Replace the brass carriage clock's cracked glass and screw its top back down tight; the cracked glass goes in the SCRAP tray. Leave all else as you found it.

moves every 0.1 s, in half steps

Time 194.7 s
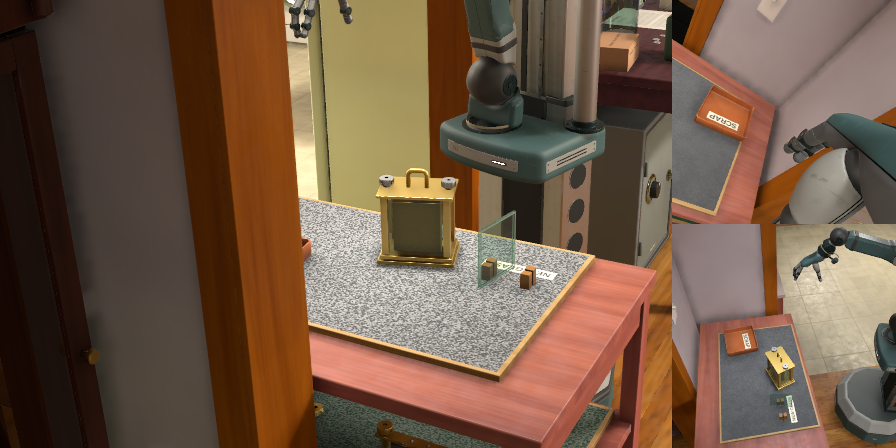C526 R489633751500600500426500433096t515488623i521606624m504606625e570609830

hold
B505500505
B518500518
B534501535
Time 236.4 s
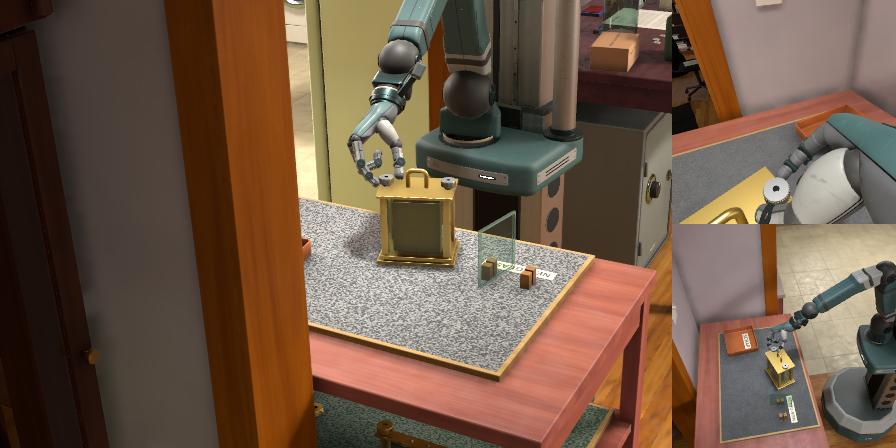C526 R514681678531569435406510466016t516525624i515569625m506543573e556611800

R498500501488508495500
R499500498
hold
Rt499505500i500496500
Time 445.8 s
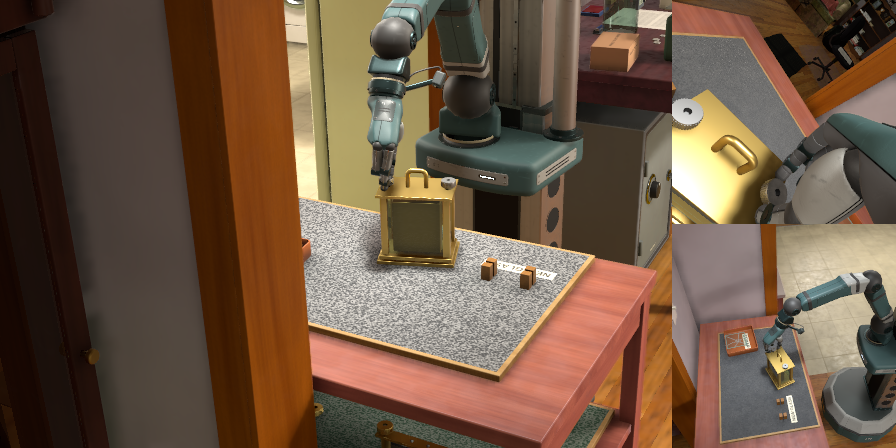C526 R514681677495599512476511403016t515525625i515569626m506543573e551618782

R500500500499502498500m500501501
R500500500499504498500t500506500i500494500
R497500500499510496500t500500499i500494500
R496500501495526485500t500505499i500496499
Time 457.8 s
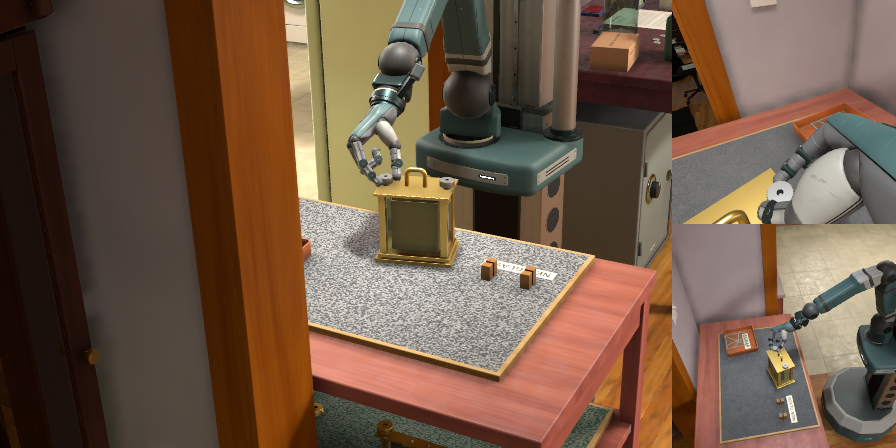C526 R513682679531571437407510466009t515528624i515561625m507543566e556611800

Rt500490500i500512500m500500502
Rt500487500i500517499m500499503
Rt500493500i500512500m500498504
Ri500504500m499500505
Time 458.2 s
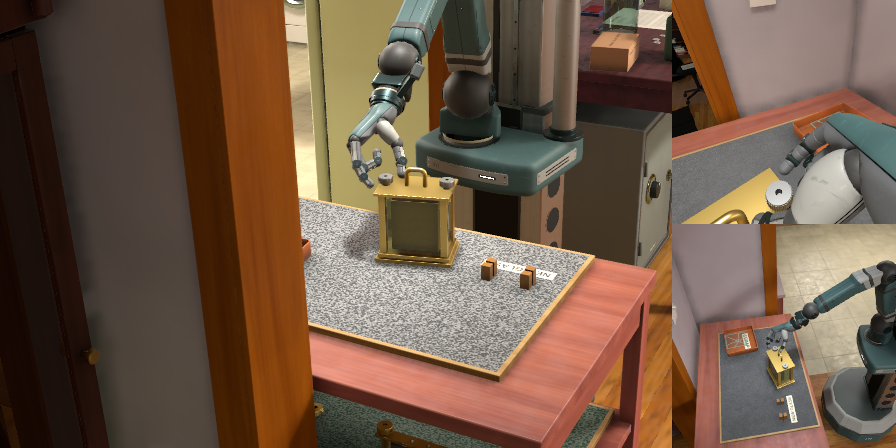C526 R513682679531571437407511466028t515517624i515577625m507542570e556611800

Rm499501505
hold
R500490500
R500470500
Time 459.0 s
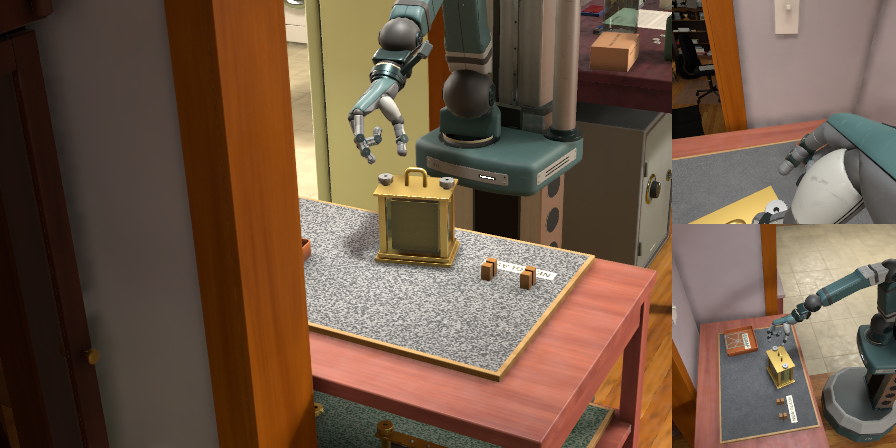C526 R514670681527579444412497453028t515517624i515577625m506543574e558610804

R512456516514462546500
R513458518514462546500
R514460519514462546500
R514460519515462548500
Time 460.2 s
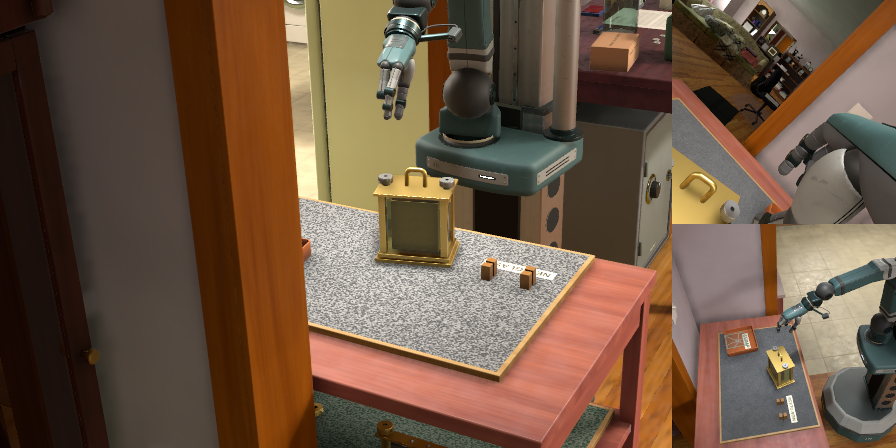C526 R518656690487594468466465412028t515517624i515576625m506543574e563608816

R500500500
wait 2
R500500500
hold
R501498502
hold
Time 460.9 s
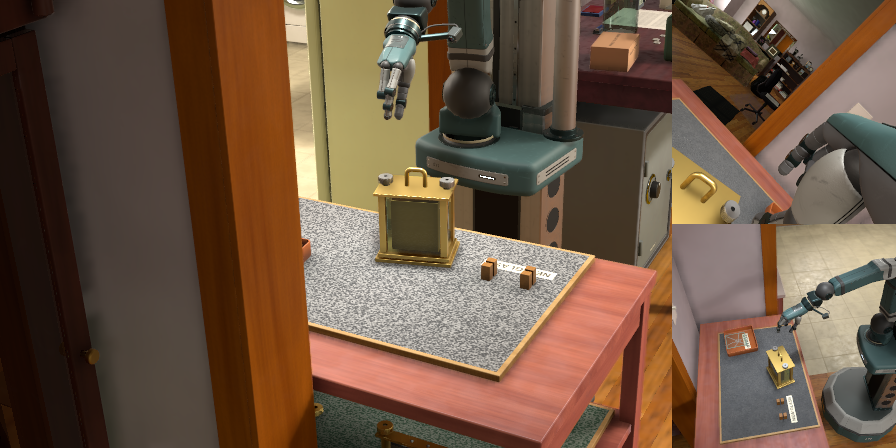C526 R518656690487594468466466412028t515517624i515576625m506543574e563608816

R500500500
hold
hold
hold
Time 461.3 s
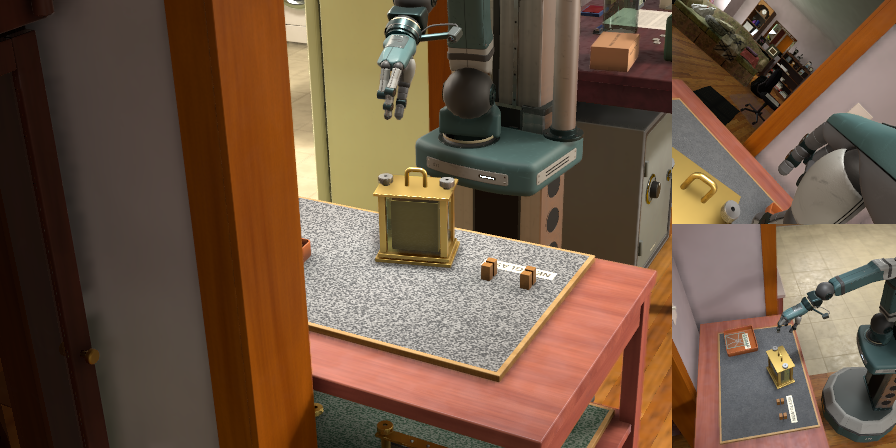C526 R518656690487594468466466412028t515517624i515576625m506543574e563608816

hold
hold
hold
hold
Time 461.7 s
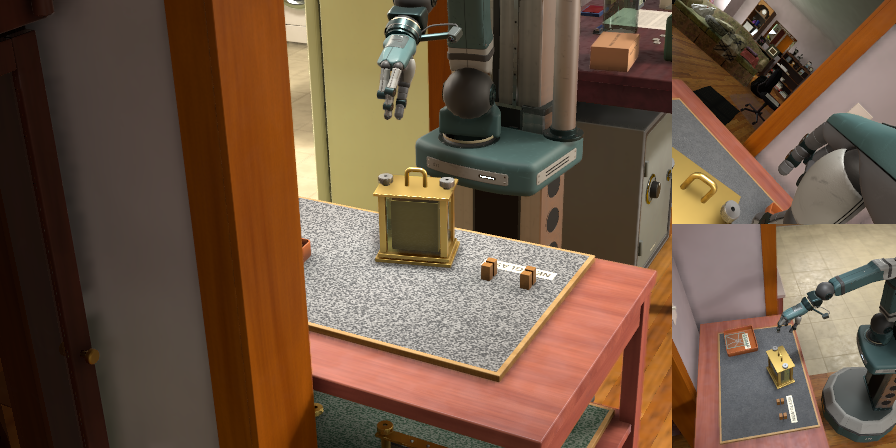C526 R518656690487594468466466412028t515517624i515576625m506543574e563608816

done
